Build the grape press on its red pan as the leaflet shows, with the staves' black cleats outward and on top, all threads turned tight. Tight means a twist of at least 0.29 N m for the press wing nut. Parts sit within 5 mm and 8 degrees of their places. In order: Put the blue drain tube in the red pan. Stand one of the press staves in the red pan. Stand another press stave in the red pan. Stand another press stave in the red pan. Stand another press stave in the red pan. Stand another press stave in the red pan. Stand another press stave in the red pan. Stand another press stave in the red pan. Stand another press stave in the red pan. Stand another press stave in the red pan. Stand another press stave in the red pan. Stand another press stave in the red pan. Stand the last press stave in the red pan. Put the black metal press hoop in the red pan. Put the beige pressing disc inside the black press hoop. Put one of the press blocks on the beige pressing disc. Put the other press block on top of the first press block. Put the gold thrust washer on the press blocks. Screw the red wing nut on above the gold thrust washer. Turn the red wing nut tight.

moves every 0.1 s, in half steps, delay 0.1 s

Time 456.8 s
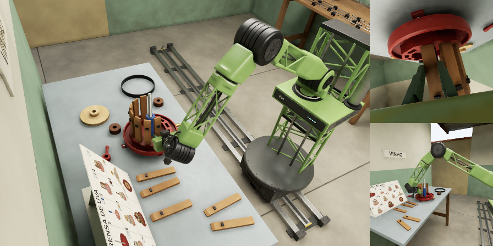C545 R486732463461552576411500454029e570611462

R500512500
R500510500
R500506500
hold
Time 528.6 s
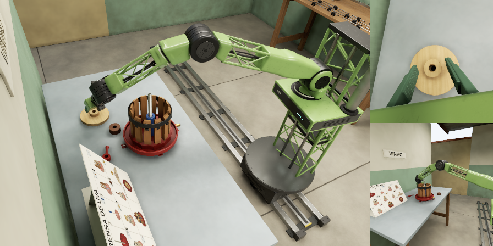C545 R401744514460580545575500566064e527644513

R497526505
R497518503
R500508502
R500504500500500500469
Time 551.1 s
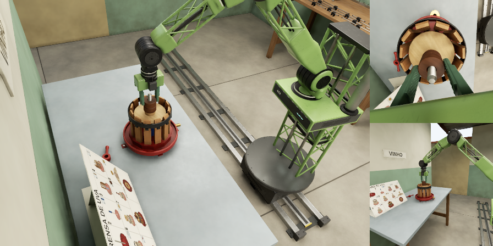C545 R477701479500600500589500546054e570578514

R500500500
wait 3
R500500500500500500514
hold
hold
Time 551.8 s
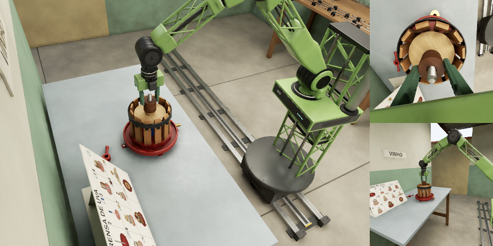C545 R477701479500600500589500546058e570578514

hold
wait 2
R500494500
R500482500
R497466503
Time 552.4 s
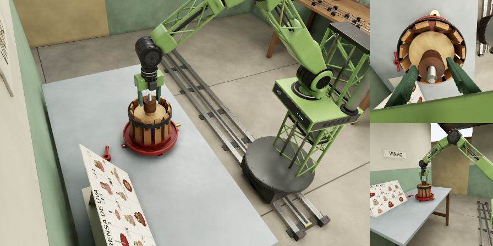C545 R477701479500600500589500546069e570578514

R493448511499502504500
R489454530496506507500
R490490570495512505500
R489534598495516503485
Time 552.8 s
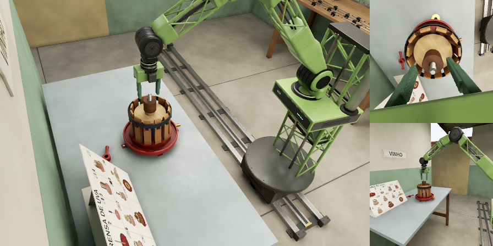C545 R475691482497600499590503544069e574574517

R487558606496516501500
R488566596494516499500
R487582581493518496500
R491598566493518496500
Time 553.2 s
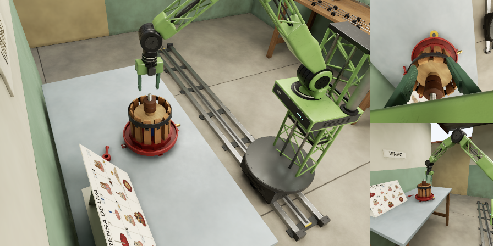C545 R473702504496600495594506533069e569575529

R497606549493516496500
R496612536493516496500
R496616528493516496500
R497610520495514497500
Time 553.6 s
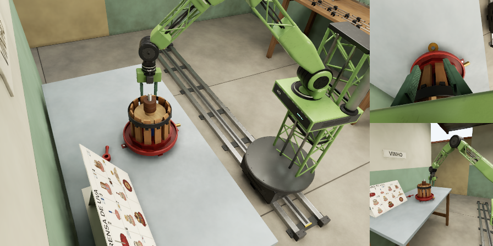C545 R471725515498599490598504520054e558585536

R502598509497510495500
R506578499497506495500
R509550496
R507526497500500498500
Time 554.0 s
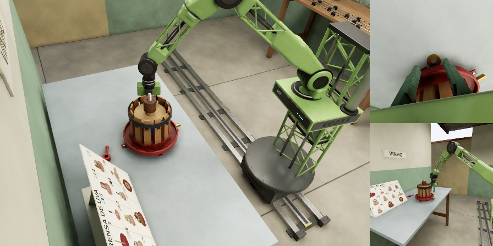C545 R471746518501599487599501512054e548597537

R505510497500500498500
hold
R500498500
hold
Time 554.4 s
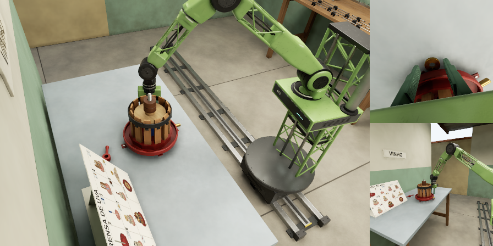C545 R472750517502599486599500512054e546599536

R500506498
R501516494
R500526490
R500530490
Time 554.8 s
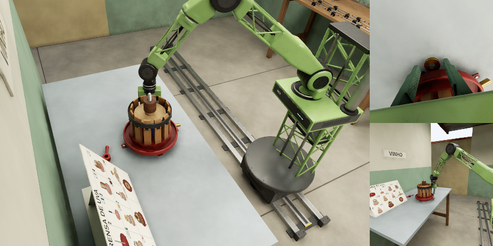C545 R473751517502599486599500512054e545600536

R500526490
R502520492
R501512494
R501506496
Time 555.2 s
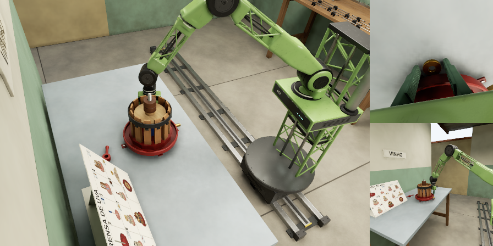C545 R473757515502599487599500512054e543604534

R499502498500500500476
hold
R500500500
hold
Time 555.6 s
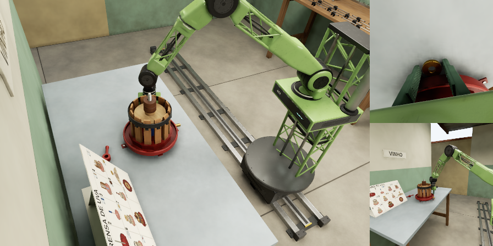C545 R473758514502599486599500512045e543604534

hold
R500500500
R499498506
R495496519
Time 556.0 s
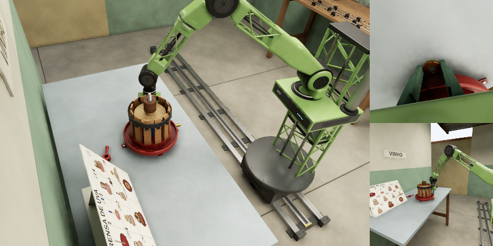C545 R473758514502599486599500512040e543604534

R493488531
R488472534500500502500
R487448528499500504500
R488416516499498504500
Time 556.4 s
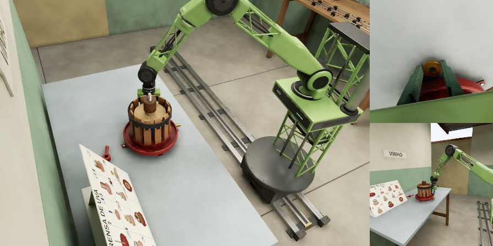C545 R471755520501599486599501512040e543602538

R491392504501496502500
R497380495
R499380485500496500500
R502380476500496500500
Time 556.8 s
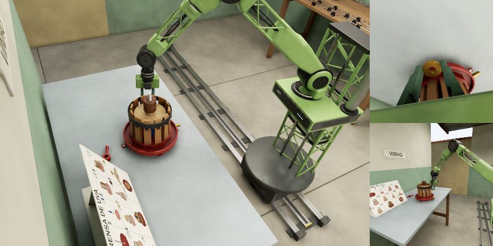C545 R469733521499599487599503513040e553590540

R503382462500496500500
R504388448500496500500
R504396437
R509404426498496500500
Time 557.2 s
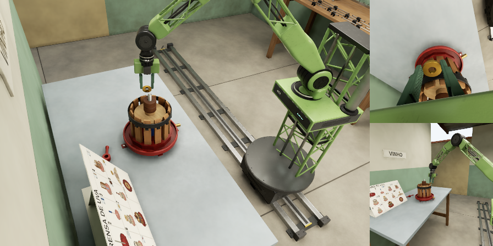C545 R470707513499599487599503517040e564578537

R512412414
R512422404498496501500
R515442403498496500500
R518464414500496498500
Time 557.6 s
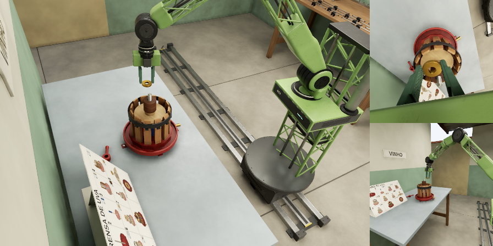C545 R472688495499599486598503519040e572572528

R518488432501498496500
R517508463
R511518490499500496500
hold
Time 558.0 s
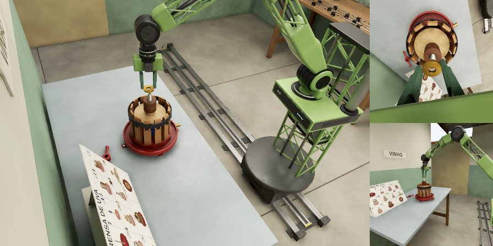C545 R476684480501599487598501521040e575572521

R500504500
hold
R500500500
R500502500
R500506500
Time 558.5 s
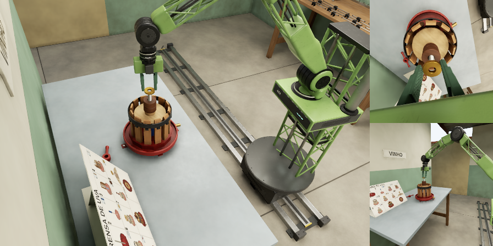C545 R476686481503599486598500521040e574573521

R500512500
R500514500
R500516500
R500518500502500500500
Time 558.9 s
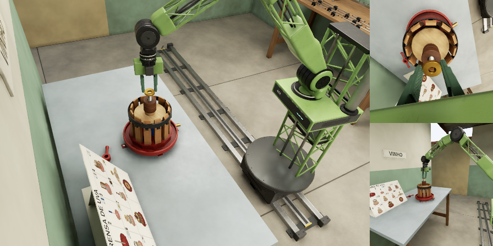C545 R477688480503599486598500521040e573573521

R500522500
R500524500
R500524500
R500524500
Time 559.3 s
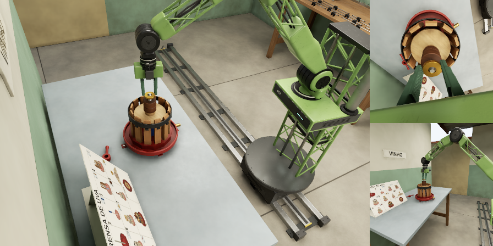C545 R476693481503599487598500521040e572575520

R500522500
R500512500
hold
hold
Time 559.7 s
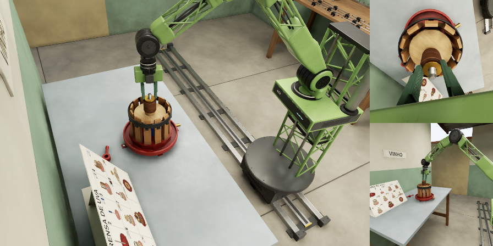C545 R477697481503599487598500521040e570576519

R500502500500500500512
hold
R500500500
hold
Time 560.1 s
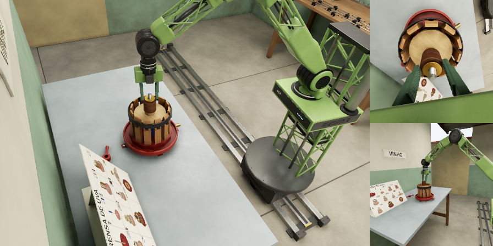C545 R477697481503599487598500521052e570576519

hold
R500498500
R500492502
R499478504
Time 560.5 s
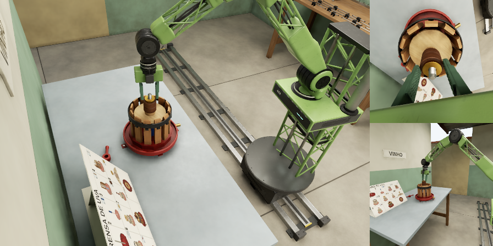C545 R477696481503599487598500521052e570576520

R492460500
R474438490500500502500
R455442473500502502500
R436480448502502500500
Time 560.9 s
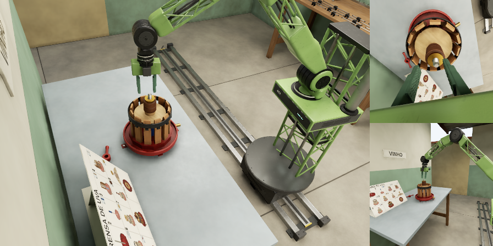C545 R473686479502599487598501521052e572575520

R424526431504502499500
R424562431506504499500
R432578439
R436588442503502503500
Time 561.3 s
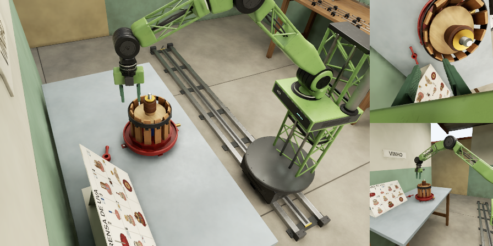C545 R457692466502599490598500518052e561589511

R439594445503502503500
R444596450503502503500
R445598454505502503500
R448604459505502503500
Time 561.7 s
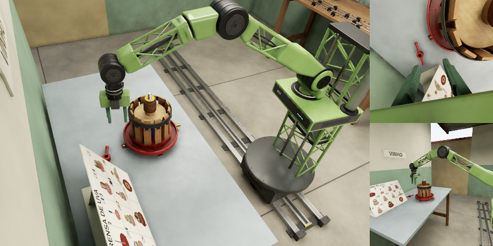C545 R445712455501600493599501517052e548610501

R451606462505502503500
R452604466505502503500
R458602468
R471590475504500501500
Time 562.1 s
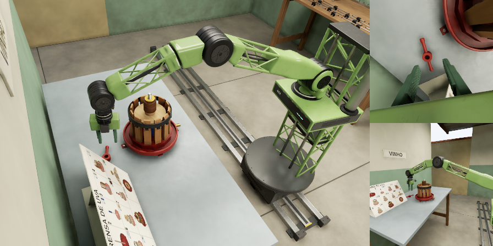C545 R434735446499600497599501516052e537635493

R483572486504500499500
R496548493
R500526500
R502508500500500500500
